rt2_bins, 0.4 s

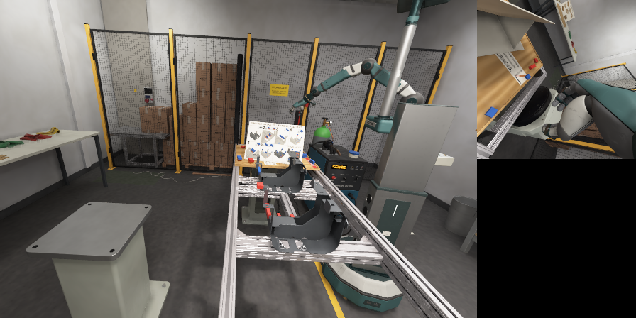R 371 657 331, 45 5 -89, -11 99 0, 39, tips 15 20 124, 22 74 125, 4 74 125. Base. Camera -1429 727 517, 92 21 -34, 24 -97 5

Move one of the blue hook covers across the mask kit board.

0 127 128 128 128 128 128 152 128 128 128 128 128 128 128 128 128 138 128 118
